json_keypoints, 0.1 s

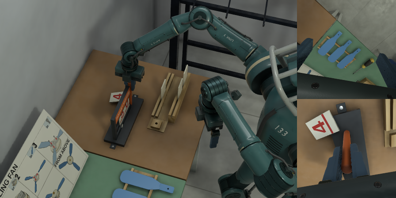R 537 -439 958, 3 2 -100, -86 51 -2, 15. L 353 14 1251, 0 0 -100, 0 100 0, 110. Base. Camera 698 840 2571, -11 -59 -80, -98 20 -1
{"right": {"points": [533.4, -442.4, 1078.4, 552.4, -448.4, 958.8, 522.2, -430.6, 958.2]}, "left": {"points": [353.3, 14.5, 1370.6, 353.3, 79.3, 1250.6, 353.3, -50.7, 1250.7]}, "base": [0.0, 0.0, 0.000]}

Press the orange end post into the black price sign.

{"right": {"points": [532.4, -443.8, 1079.0, 545.7, -445.2, 959.4, 528.3, -434.9, 959.0]}, "left": {"points": [352.3, 13.5, 1371.0, 352.3, 78.4, 1251.0, 352.4, -51.6, 1251.1]}}
